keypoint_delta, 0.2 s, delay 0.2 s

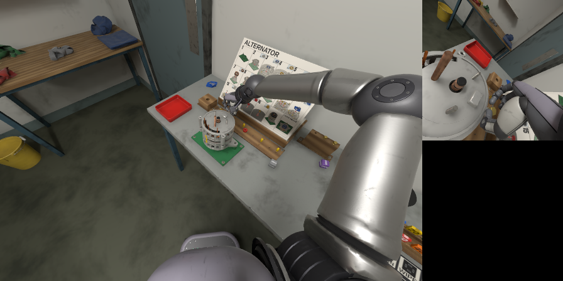R 78 461 481, 1 100 0, -53 1 85, 5, tips 14 25 90, 16 48 92, 6 37 55, -9 34 50. Base. Head -6 54. Camera 612, 0 81 58, 100 0 0

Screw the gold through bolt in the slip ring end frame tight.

R505499501516499519484499487t501500500i499499500m499500508r500500505 B500500500
